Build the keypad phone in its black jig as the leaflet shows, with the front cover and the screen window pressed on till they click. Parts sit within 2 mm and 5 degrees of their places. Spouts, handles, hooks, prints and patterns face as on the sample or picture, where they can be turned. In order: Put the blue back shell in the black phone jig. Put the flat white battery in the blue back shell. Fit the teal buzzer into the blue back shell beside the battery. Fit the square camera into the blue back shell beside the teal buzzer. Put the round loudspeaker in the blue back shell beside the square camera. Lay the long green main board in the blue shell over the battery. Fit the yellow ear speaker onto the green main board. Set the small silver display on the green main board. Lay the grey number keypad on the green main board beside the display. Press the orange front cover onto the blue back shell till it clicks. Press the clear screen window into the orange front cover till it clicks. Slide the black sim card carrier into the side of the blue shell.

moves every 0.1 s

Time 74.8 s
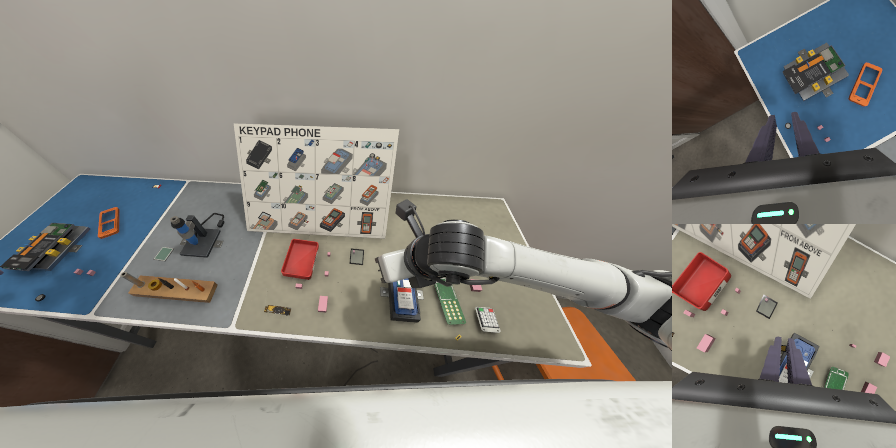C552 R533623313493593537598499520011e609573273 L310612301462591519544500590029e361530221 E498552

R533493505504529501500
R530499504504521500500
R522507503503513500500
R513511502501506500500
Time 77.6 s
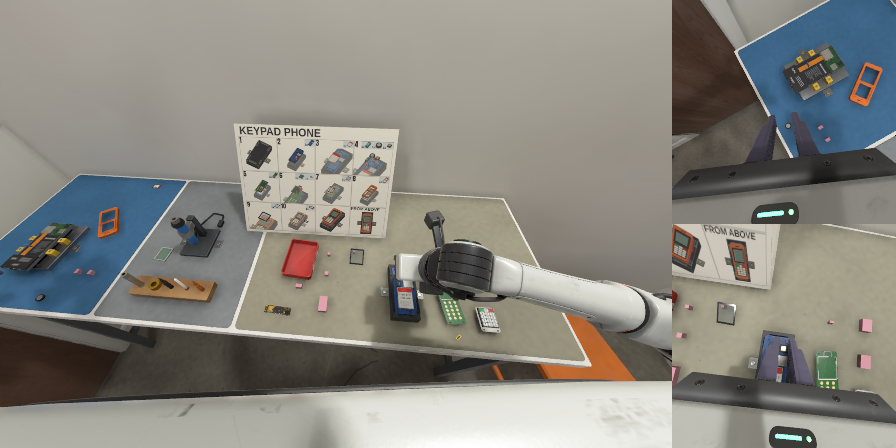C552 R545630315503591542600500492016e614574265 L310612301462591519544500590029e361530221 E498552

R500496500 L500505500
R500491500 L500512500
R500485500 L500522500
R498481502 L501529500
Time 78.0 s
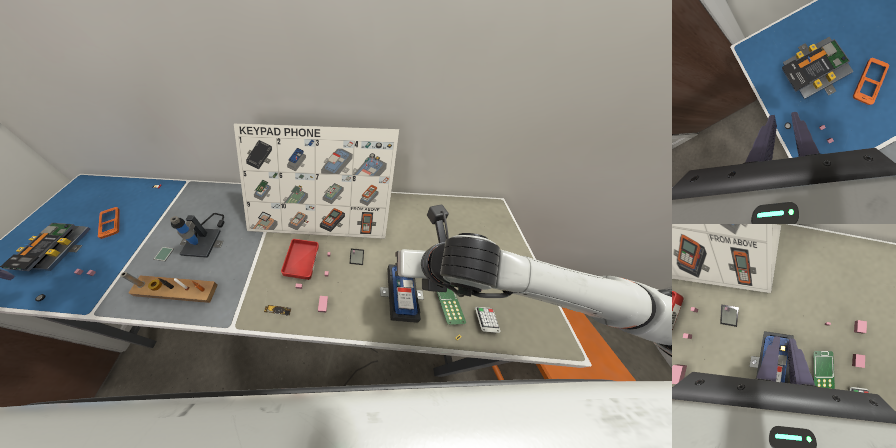C552 R545625315503591542600500492016e614573266 L310619301462591519544500590029e361531222 E498552

R490478505499499501500e493494515 L501530499
R483476508499497502500 L500527500
R479475511498495503500 L500520500
R477475512497493504500 L500513500
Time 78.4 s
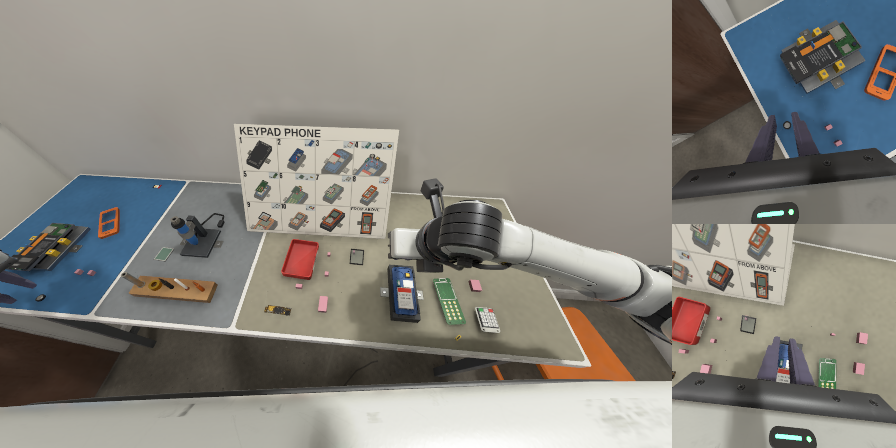C552 R537614319498592540600504498016e610571273 L311630301462591519544500590029e361534226 E498552

R480477510497493504500
R485481507498494504500 L500501500
R489487505499495503500
R493492504499497502500
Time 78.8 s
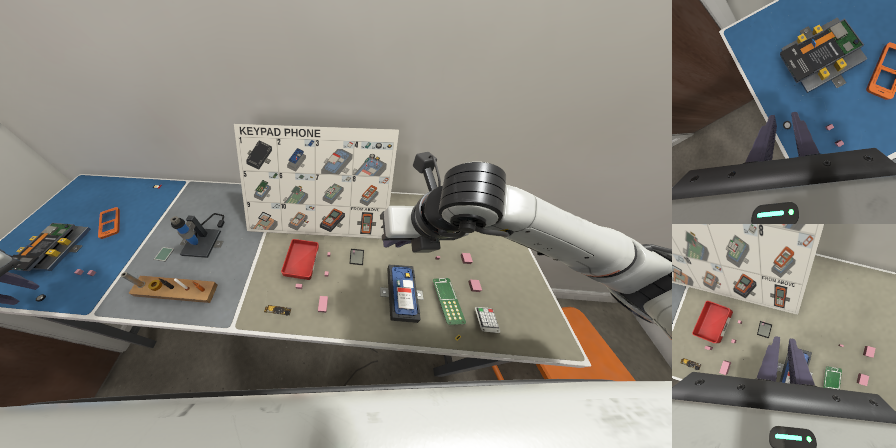C552 R531607322490592537599509506016e606569279 L311630301462591519544500590029e361535226 E498552

R497496502
hold
hold
L501504501499499500500
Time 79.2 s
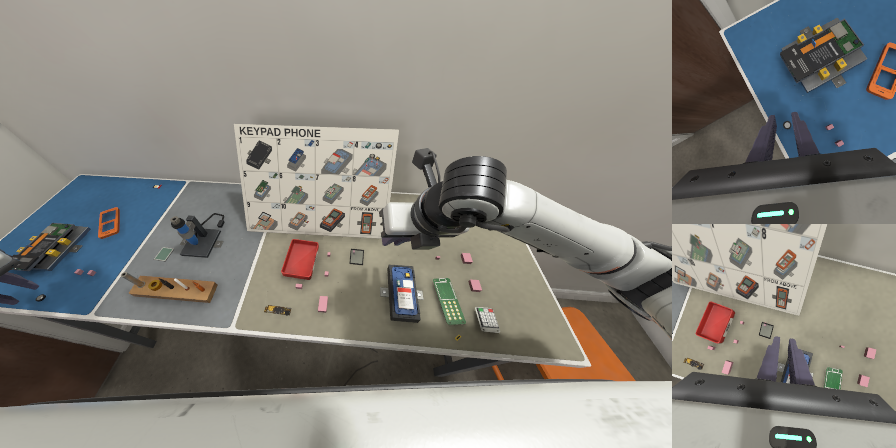C552 R530606322489592536599509506016e606569279 L311630301462591519544500590029e361535226 E498552

L502509501
L502512502500500500500
L501512501
L501510500
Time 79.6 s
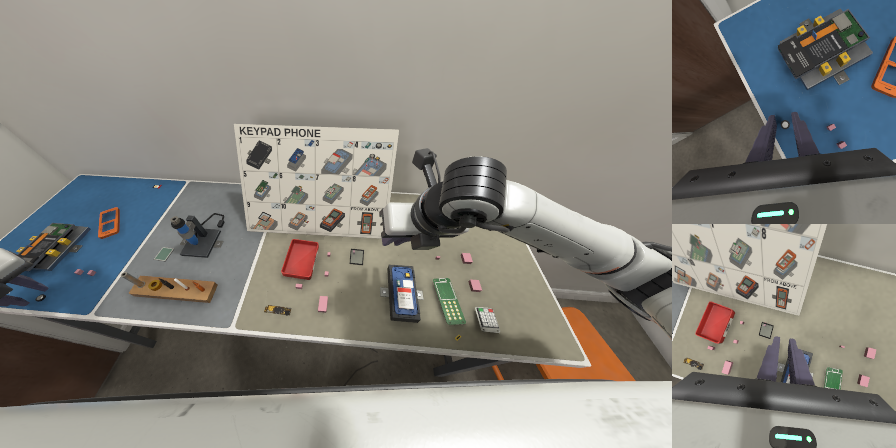C552 R530606322489592537599509506016e606569279 L311635302462591518544500590029e361537228 E498552

L501507500
hold
hold
L500500500500500500486
hold
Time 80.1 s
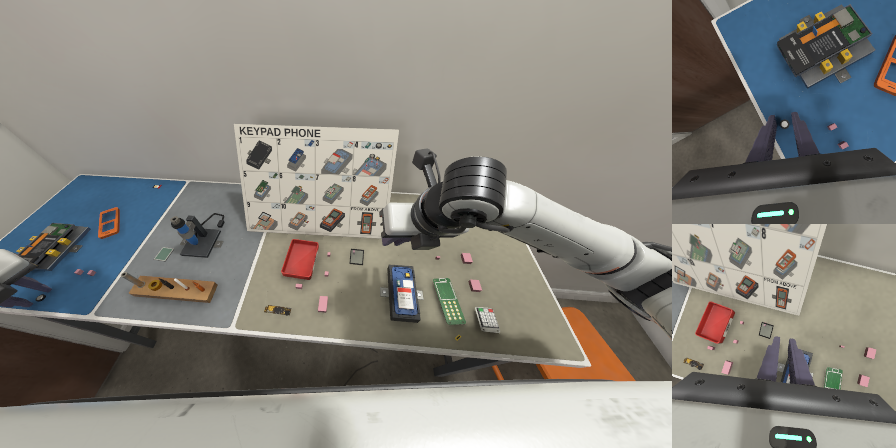C552 R530606322489592537599509506016e606569279 L312637302462591518543500590029e361538229 E498552

hold
hold
L500500500500500500497
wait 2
L500495500
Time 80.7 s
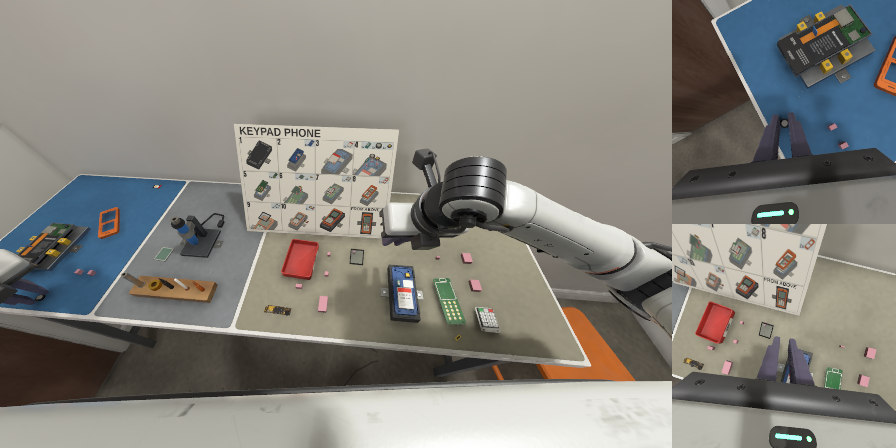C552 R530606322489592537599509506016e606569279 L312637302462591518543500590017e361538229 E498552

L500488500
L502482500
L505478502
L513472504500502500500
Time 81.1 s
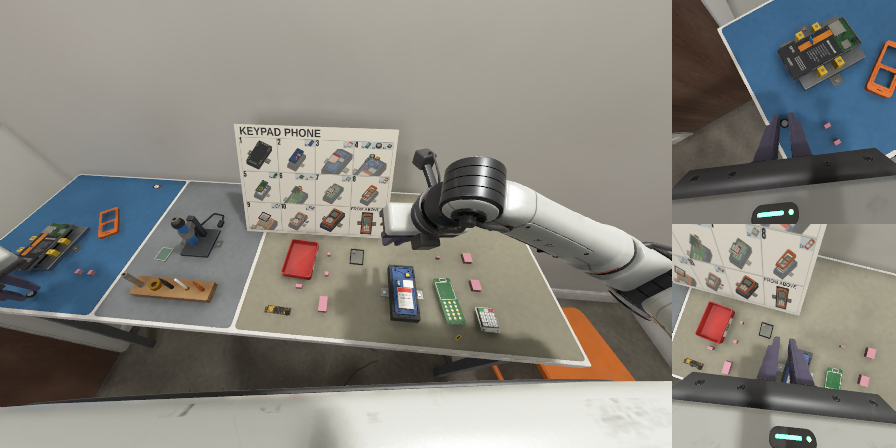C552 R530606322489592537599509506016e606569279 L312631302462591518543500590017e361535226 E498552

L523468506499504499500
R500500500 L534466508499507499500
L544467510498510499500
L550471511497511499500
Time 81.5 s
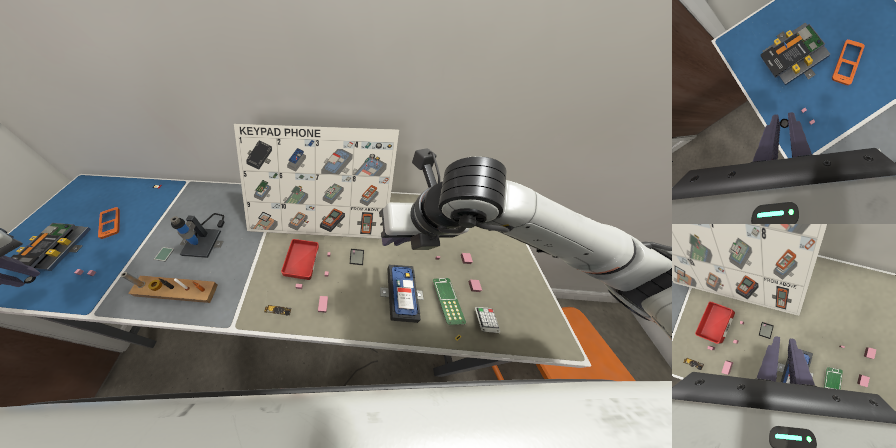C552 R530606322489592536599509506016e606569279 L327614306464591521553501585017e361529221 E498552

L553476511497512498500
L555479511498513499500
L557482511498513499500
L558486512497513498500
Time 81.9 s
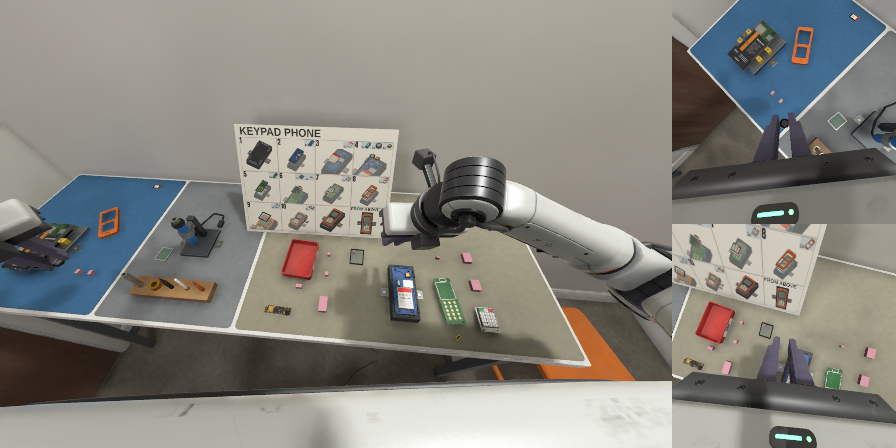C552 R530606322489592537599509506016e606569280 L352604310470592524568504573017e361529221 E498552

L559489512497513498500
L559491511498514498500
L560493510498514498500
L560496510499514497500
